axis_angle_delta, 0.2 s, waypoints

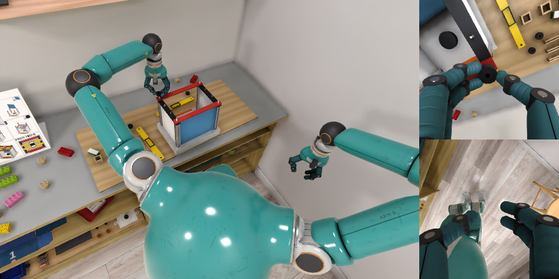R 298 -242 264, 3 1 -100, -6 -100 -1, 31, tips 0 -25 145, 12 23 147, -12 23 147. L 469 420 275, 1 0 -100, -38 92 0, 16, tips 0 17 145, 12 -18 147, -12 -15 145. Base. Camera -240 -3 1001, 59 13 -79, 32 -94 8

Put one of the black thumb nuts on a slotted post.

right gripper: 3.0; thumb: 0.0 0.1 0.0; index: 0.0 -0.1 0.0; middle: 0.0 -0.1 -0.1
left position: 0.0 0.0 -0.6; rotation: 0.28 0.84 -0.47 0.1; gripper: 0.1; thumb: 0.0 -1.0 -0.3; index: 0.0 0.9 -0.3; middle: 0.0 0.5 -0.2
